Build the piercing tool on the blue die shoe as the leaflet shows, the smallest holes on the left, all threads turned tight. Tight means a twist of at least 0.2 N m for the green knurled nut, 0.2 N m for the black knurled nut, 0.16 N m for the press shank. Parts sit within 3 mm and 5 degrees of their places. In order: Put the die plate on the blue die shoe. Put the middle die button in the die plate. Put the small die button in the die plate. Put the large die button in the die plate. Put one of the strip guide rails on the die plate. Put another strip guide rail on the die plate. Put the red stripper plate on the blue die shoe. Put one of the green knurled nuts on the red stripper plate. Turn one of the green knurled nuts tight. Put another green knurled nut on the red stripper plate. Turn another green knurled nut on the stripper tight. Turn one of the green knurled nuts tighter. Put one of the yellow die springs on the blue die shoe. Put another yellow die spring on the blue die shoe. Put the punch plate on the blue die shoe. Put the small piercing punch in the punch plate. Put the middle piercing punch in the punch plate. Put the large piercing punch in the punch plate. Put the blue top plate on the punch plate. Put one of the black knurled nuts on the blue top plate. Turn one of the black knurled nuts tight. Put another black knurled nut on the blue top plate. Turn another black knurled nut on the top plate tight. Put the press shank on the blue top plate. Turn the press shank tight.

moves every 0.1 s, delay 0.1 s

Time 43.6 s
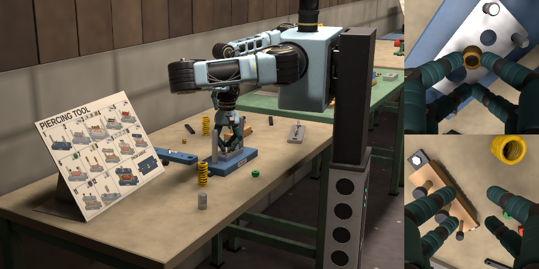C518 R519639768500600500457500590030t519477631i519523631m481523631r481477631e588572801 L519654694500600500401500486014t519515630i519485631m481495627r481506627e487579628

Lt500502500i500498500m500498500r500502500
Lt500504500i500496500m500496500r500504500
Lm500496500
Li500497500m500495501r500504501
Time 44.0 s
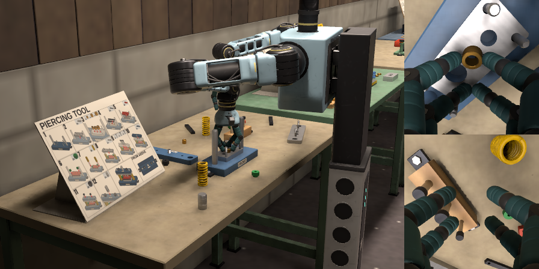C518 R519639768500600500457500590030t519477631i519523631m481523631r481477631e588572801 L520654694500600500401500486020t519518630i519482631m481492628r481508628e487579628

Lm500491502r500508502
Li500498500m500491502r500509502
L500497499t500501500m500492502r500508502
L500493499
